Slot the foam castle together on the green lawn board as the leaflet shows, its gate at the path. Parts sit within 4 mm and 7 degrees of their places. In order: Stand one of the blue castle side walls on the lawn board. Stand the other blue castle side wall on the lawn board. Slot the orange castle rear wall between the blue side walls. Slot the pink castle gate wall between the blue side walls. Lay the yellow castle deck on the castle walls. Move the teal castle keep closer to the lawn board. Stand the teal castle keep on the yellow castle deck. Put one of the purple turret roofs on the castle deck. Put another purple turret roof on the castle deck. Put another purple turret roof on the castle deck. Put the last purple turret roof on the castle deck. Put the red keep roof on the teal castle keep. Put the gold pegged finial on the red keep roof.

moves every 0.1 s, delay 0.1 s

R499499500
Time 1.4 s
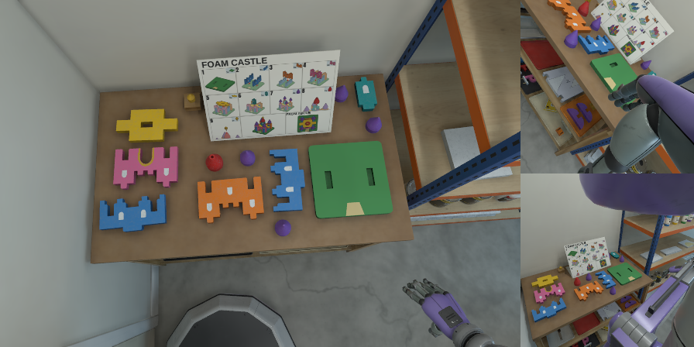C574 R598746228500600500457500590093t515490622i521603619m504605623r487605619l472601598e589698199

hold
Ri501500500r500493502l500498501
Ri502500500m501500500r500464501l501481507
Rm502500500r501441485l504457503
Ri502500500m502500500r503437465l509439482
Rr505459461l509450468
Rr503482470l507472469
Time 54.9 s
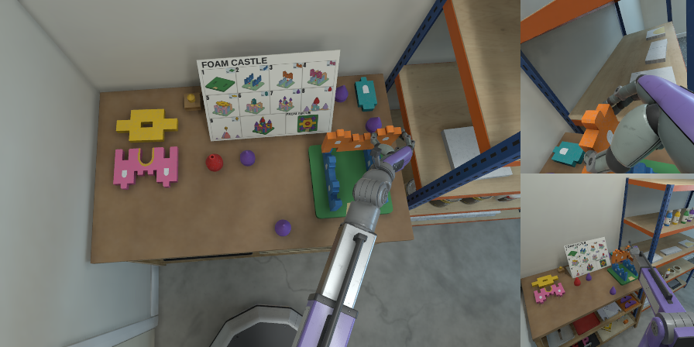C574 R590741344493552585600501507062t515508622i524585623m507584623r492529564l483531556e555716274

R501510499498499502500
R500509499
R500511499
R500514499
R500515499
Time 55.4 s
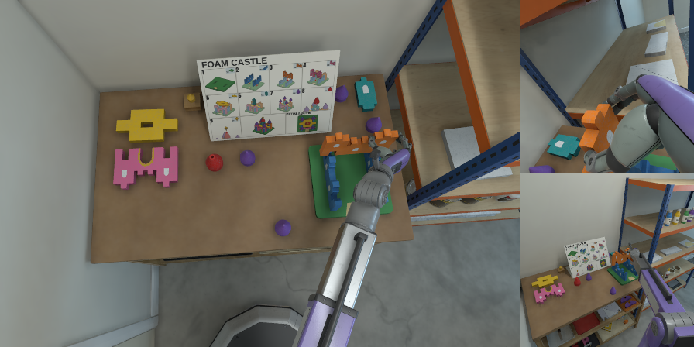C574 R590748344492553584600503508062t515508622i524585623m507584623r492529564l483531556e556721275

R499515500
R499512500
R500510499
R500508499
R500506499
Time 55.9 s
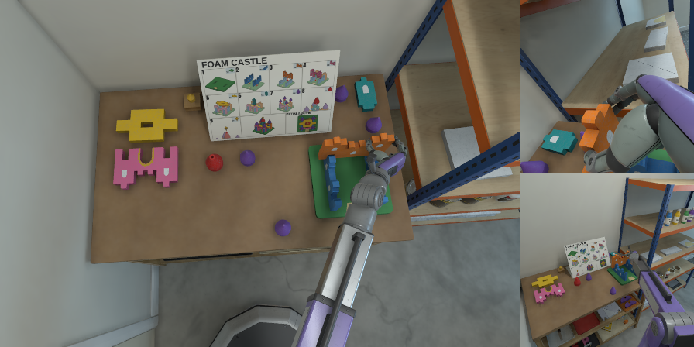C574 R590755344492553584600503508062t515508622i524585623m507584623r492529564l483531556e556727275

R499506499
R500506499
R500504500
hold
hold
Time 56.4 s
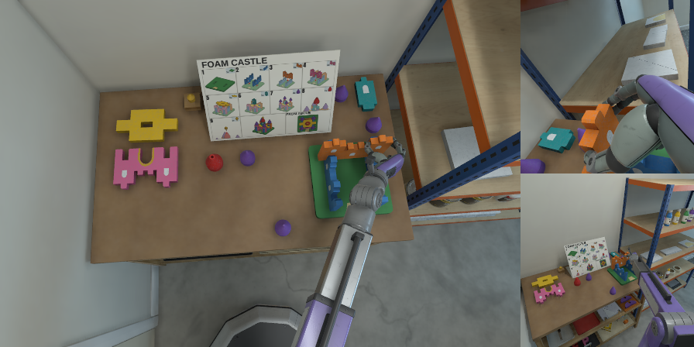C574 R590758344492553584600503508062t515508622i524585623m507584623r492529564l483531556e556729275

hold
hold
R499499499
Rt501512499m499493500
R499498499
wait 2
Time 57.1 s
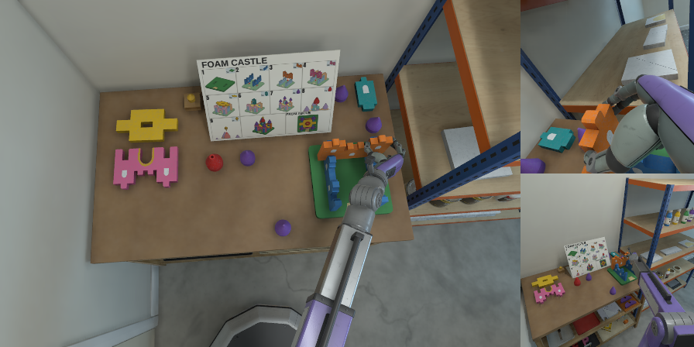C574 R590757344492553584600503508062t515508622i524585623m506584623r492529564l483531556e556729275

hold
R500505499
R500511499500501500500
R500513499
R499511499
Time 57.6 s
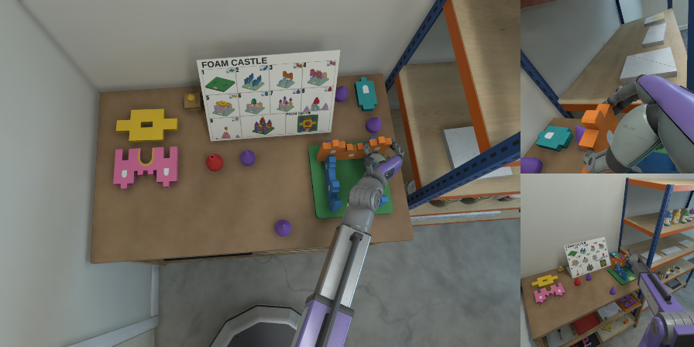C574 R590761344492553584600503507062t515508622i524585623m506584623r492529564l483531556e556732275

R500510499
R500508499
hold
hold
R500501500
hold
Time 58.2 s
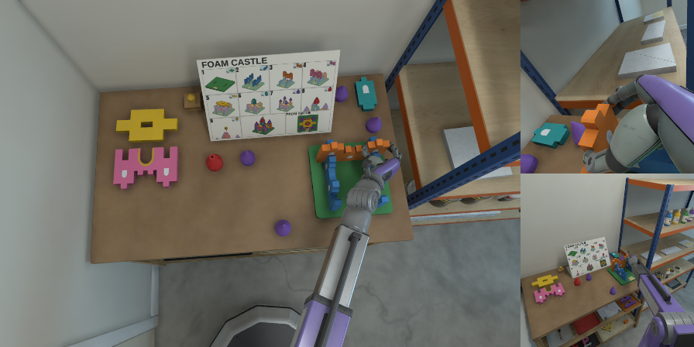C574 R590765344492553584600502508062t517508622i524585623m506585623r492529564l483531556e556735275

R500500500t500510499i500495500m500495499
Rt500503500i500498500m500498500r500500499
R500499500t500499500i500501500m500501500r500500499l500500499
Rr499500500l499500500
R500498500t500499500i499501500m500501500r499500500l500500501
Ri500501500m500501500r500500501l500500501
Rt500497500i500503500m500503500r501500500
R499499499t500494499i500507499m500507500r500500503l500500502
Rt499492499i500508499m500509500r500501507l500500508
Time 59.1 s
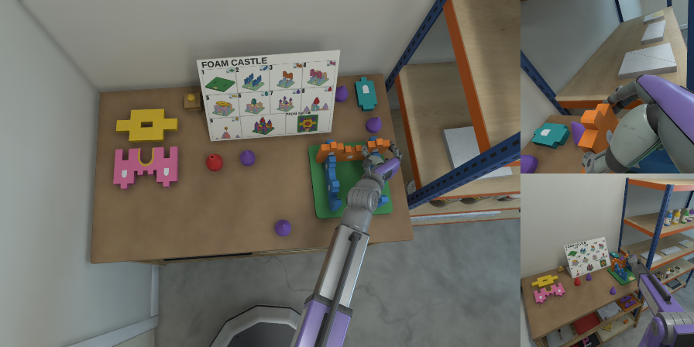C574 R590765344492553584600503507069t516504623i524588623m506588623r492529565l483531556e556735275

Rt499496499r499501506l500500506
Rt499499500m500503500l500501509
R500497500t499502500i499500500r499501503l500501505
R500488499r500501503
R499478499t500501500i500499500r500501503l500501502
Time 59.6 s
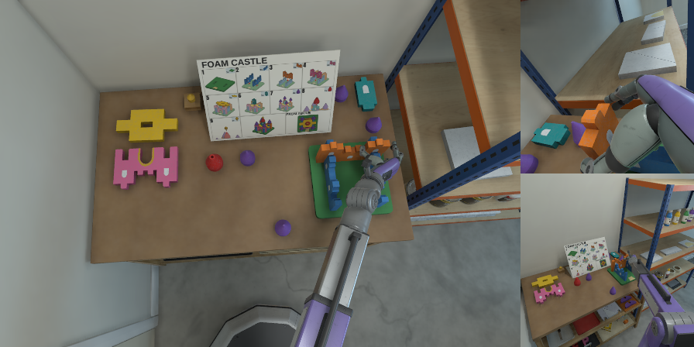C574 R590764344492553584600503507081t515500622i524595622m506595623r491530573l482531565e556733275

R497470498r500501503l500501502
R491465497499500500500r500501503l500501502
R477469491497500499500l500501502
R462477486496500499500r500500502l500500504
R454486484496501499500l500500503
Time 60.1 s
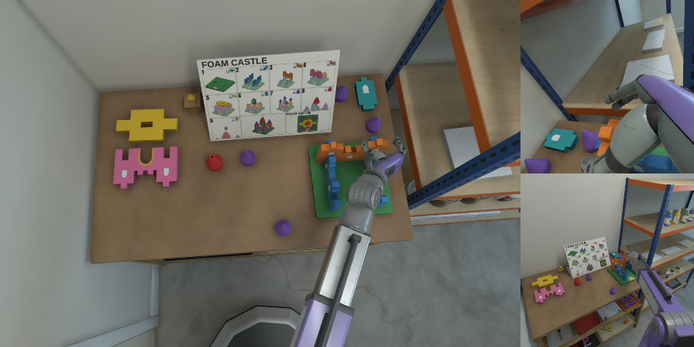C574 R583748341493556583600502507079t515500622i524594622m506595623r492532577l482532568e547719272

R450493483495501500500
R449498482495500500500
R450501482495499499500
R450503482495500499500
R450504482496500500500
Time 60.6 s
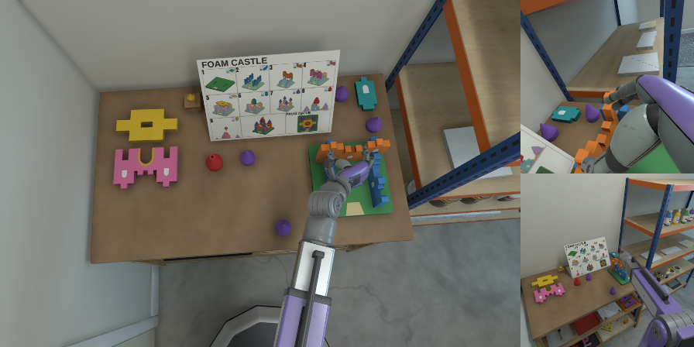C574 R556746332494563577600501506079t515500622i524594622m506595623r492531578l482532570e523715264

R450505482496500500500
R450505482495500500500
R450506483495500500500
R450507482495500500500
R451507482495499500500
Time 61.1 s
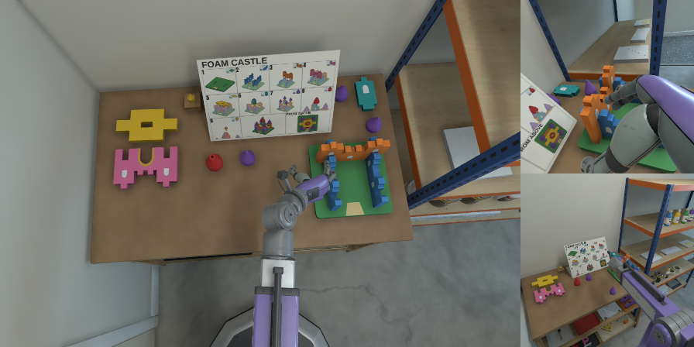C574 R529749322496569572600501505079t515500622i524594622m506595623r492531578l482532570e501715256

R450507482495499500500
R450508483496500500500
R450509483496500500500
R451509483495500500500
R451509482495500500500
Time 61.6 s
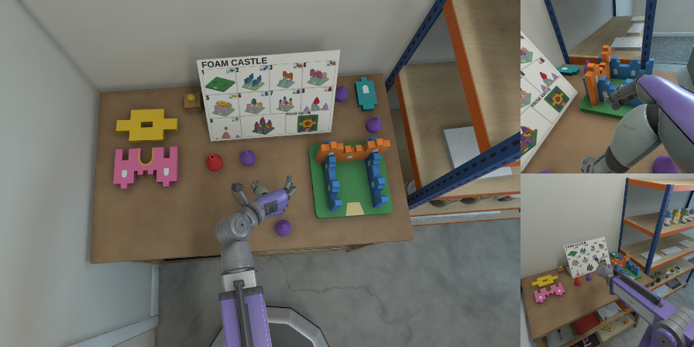C574 R502754313497575567600501504079t515500622i524594622m506595623r492531578l482532570e479716250

R450510482495500500500
R451510483495500500500
R451511483495500500500
R451512483495499500500
R452512483495500500500
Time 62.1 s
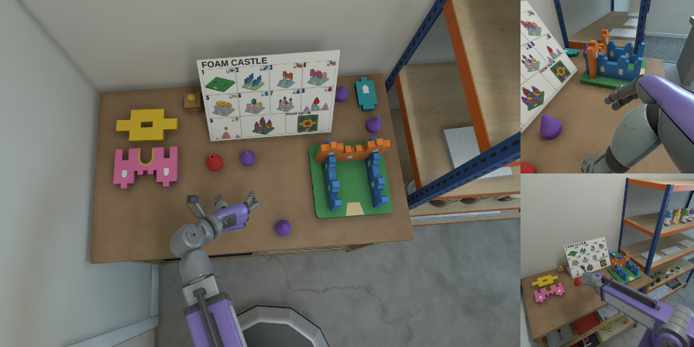C574 R475759303498580560600500504079t515500622i524594622m506595623r492531578l482532570e457719246

R453513484495500500500
R457514485495500500500
R464515487495500500500
R474517491496500501500
R483518495497500501500
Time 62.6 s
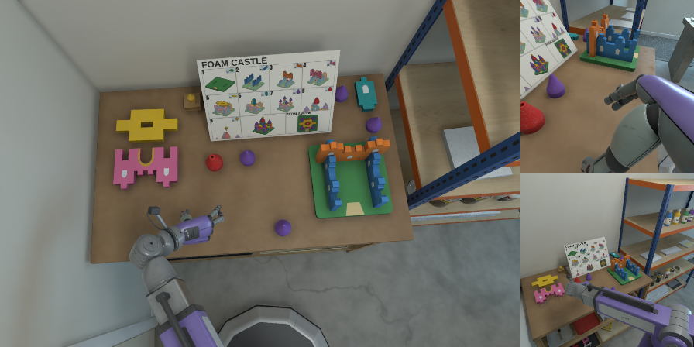C574 R452767295499585553600499503079t515500622i524594622m506595623r492531578l482532570e439724244

R492512497
hold
hold
R501500500
hold
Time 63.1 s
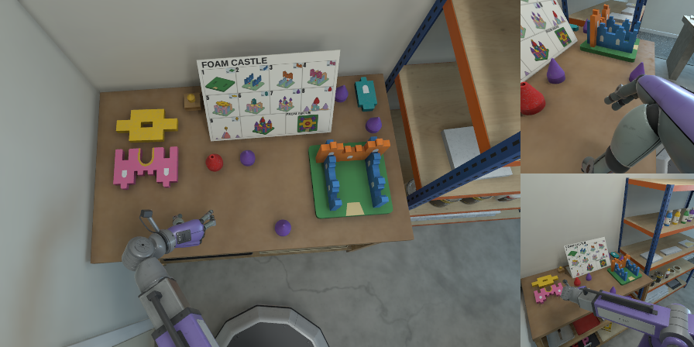C574 R449771294498586552600500503079t515500622i524594622m506595623r492531578l482532570e437726244

hold
hold
R502499500
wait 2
R501500500
hold
B503501500
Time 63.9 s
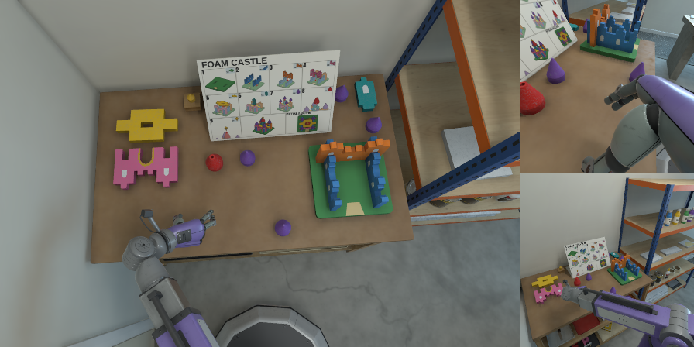C574 R449771294498586552600500503079t515500622i524594622m506595623r492531578l482532570e437726244

R501499500 B512503500
B525506501
B537509501
B545511501
B551512501
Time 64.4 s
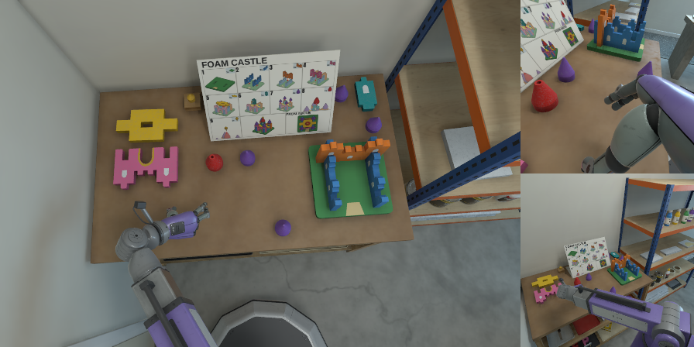C574 R441771304498586552600500503079t515500622i524594622m506595623r492531578l482532570e427726256

B553512501
B551512501
B546511501
B538510500
B527507500
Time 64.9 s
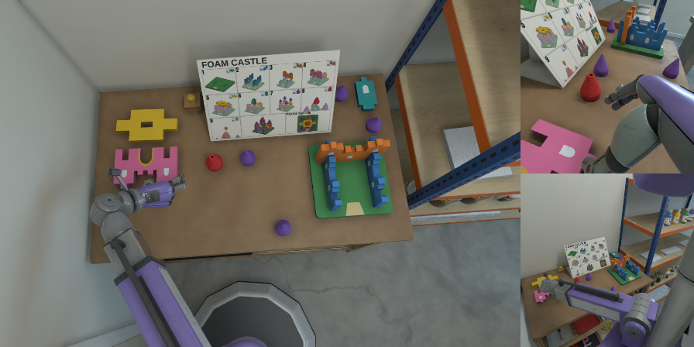C574 R423772326498586552600500504079t515500622i524594622m506595623r492531578l482532570e410726277

B514503500
hold
hold
hold
hold
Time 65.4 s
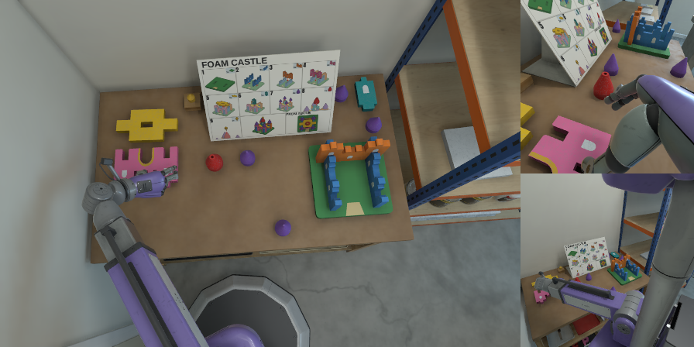C574 R420771329498586552600500504079t515500622i524594622m506595623r492531578l482532570e408726279

hold
hold
R503506500
R504513500
R503516500
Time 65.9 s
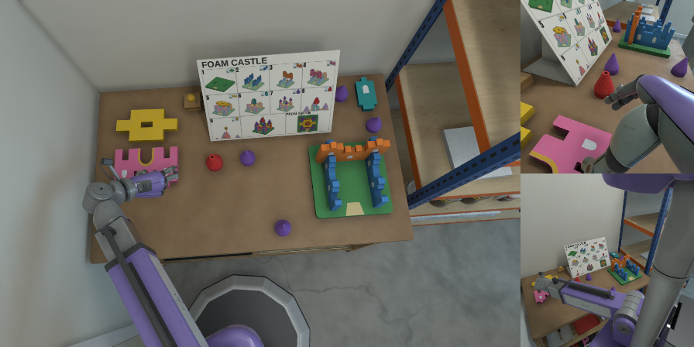C574 R420773330498586552600500504079t515500622i524594622m506595623r492531578l482532570e408729280

R501515499
R501509499
hold
R501500500
hold
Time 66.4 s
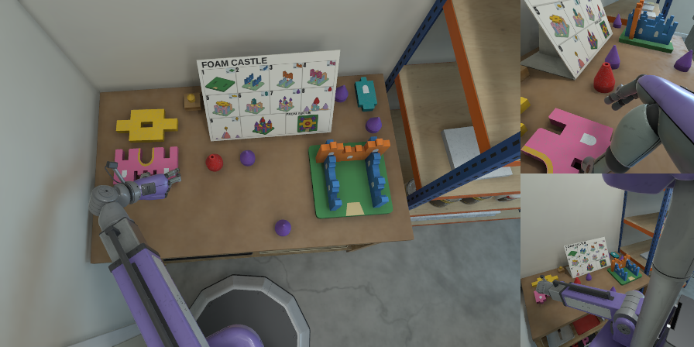C574 R421779330498586552600500504079t515500622i524594622m506595623r492531578l482532570e408732279

R501501500
R501509500
R501518500
R501521500
R501520499
R501517499
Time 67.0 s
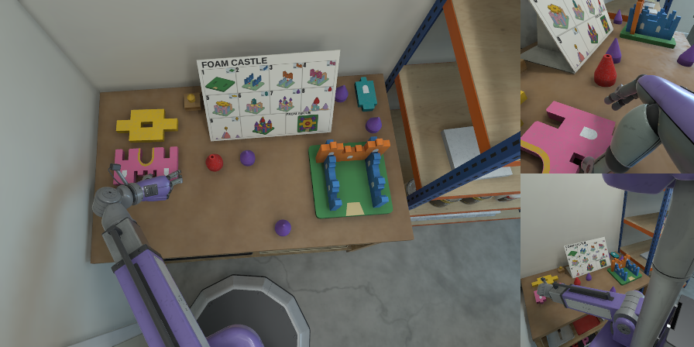C574 R421787330498586552600500504079t515500622i524594622m506595623r492531578l482532570e408740280

R501513500
R501508500
R501505500
R501503499
hold
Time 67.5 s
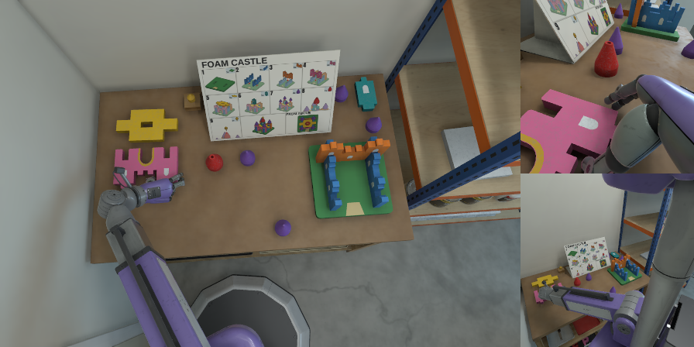C574 R421792330498586552600500504079t515500622i524594622m506595623r492531578l482532570e408744280

hold
Rm500500499
Rt500501500i500491501
Rt500505500i500489501m500496499
Rt500508500m500493500
Rt500511500m500490500
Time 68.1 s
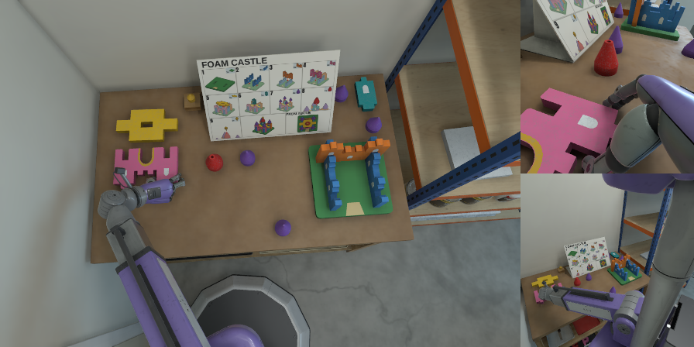C574 R421793330498586552600500504069t515504622i524585623m507592622r492531578l482532570e408744280

Rt500507500m500494500
R500499500t500497500m500495500
Rt500500501i499493500m500499500r500500499
Rt500506500i499491500m500497500r500499497l501500498
Rt501514500i499492501m500495500r500499496l502499496
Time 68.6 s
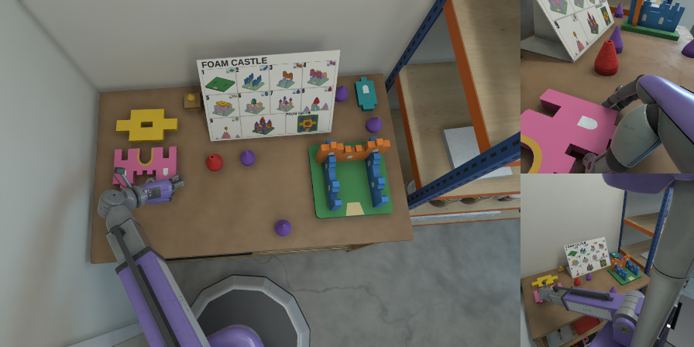C574 R420793330498586552600500504065t515504622i524583623m507585623r492531578l482532570e408744280

Rt501515499r500499496
R501498500t501516499i499489500m500493500r500499496l502499496
R501489500r500499496l501499496
R502479500r500499496
R504469500498500500500t501514499r500499496l501499496
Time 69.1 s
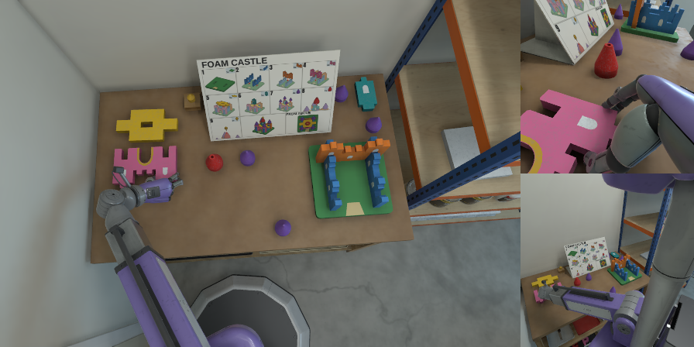C574 R421788330498586552600500504061t515507623i524583623m507583623r492530572l483530563e408740280

R508463500496500500500m499495499r500499496l501500496
R521463499493500499500
R534466498489500499500i500490500r500499496
R543470498487500499500r500499496l500500498
R547475498487500499500
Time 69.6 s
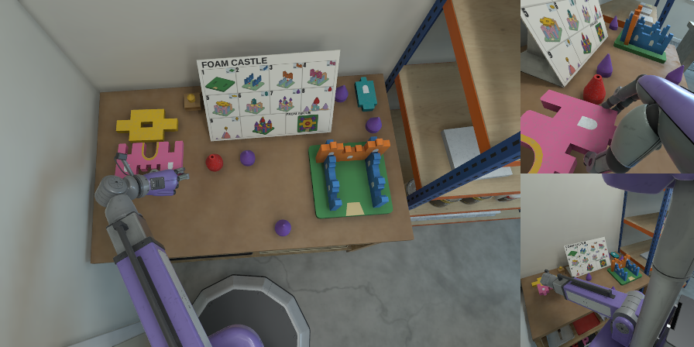C574 R434770328499593537600500504061t515507623i524583623m506583623r492528568l484530559e419721284

R549479498488500499500
R550480498488500499500r500500497l500501499
R550482498487500499500
R550483497487500499500
R550484497488500499500
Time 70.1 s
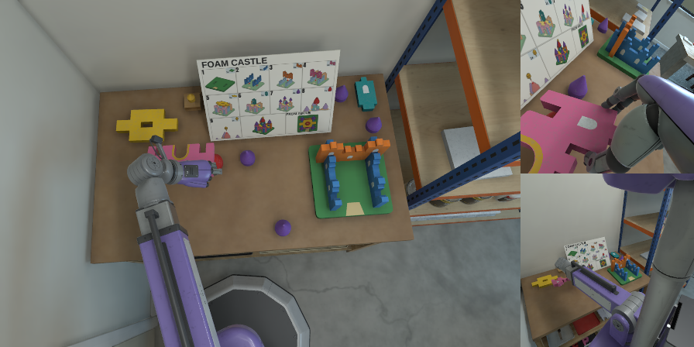C574 R461760326499599513600501505061t515507623i524583623m506583623r492528565l483531556e441710290

R551484497488500498500r500501498
R550485498488500498500
R551486498488500498500
R551487497488501498500
R550487497488500498500
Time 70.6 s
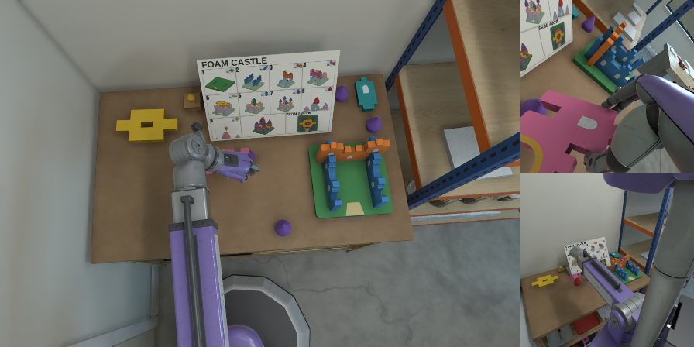C574 R488752323500599490600500504061t515507623i524583623m506583623r492529564l483531556e463703298

R551487498489500498500
R552488497488500499500
R551488497488500499500
R551488497488500498500
R552489497488500498500
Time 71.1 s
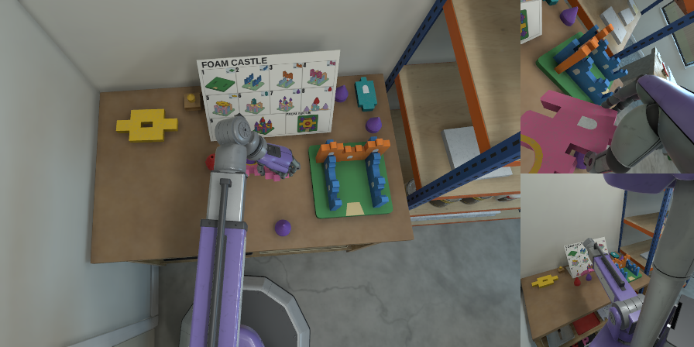C574 R516745320501595468600501504061t515507623i524583623m506583623r492529564l483531556e486698307

R551489498488500498500
R551489498488499498500
R551490497488499498500
R551490497487500498500
R551491497487500498500
